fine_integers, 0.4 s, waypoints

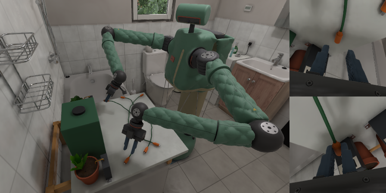R 732 23 886, 51 -10 -85, 45 88 17, 14. L 709 467 872, 40 30 -87, -60 80 0, 34. Base. Camera 827 881 1511, -35 -74 -58, -91 40 3
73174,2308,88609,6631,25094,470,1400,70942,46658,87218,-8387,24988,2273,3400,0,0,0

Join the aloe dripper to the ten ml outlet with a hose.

73183,2330,88602,6634,25100,471,0,72561,47873,82884,-8385,24990,2271,3400,5,20,-1
